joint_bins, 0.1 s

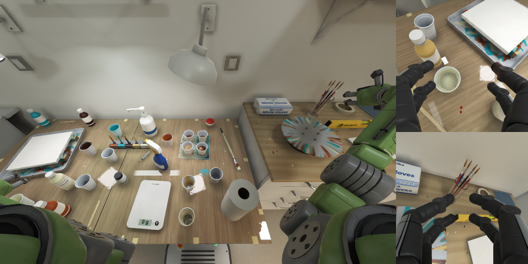R joints 50 37 63 22 46 -78 56, 626 -701 422, 79 -36 -50, -10 -88 47, 22, tips 18 -19 146, 18 19 146, -18 19 146, -18 -19 146. L joints 74 6 62 38 32 -74 95, 304 822 168, 35 61 -71, 87 -50 0, 87, tips 18 52 147, 18 -51 147, -18 -52 147, -18 52 147. Torso joints 657. Base. Head 0 48. Camera 112 -1 752, 67 0 -74, 0 -100 0

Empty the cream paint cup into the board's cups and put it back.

128 128 128 128 128 128 128 43 128 128 128 128 128 128 128 128 128 128 128 128 132 128 125 127 130 132 121 177 128 128 128 128 128 128 128 128 128 128 128 128 128 128 128 128 128 128
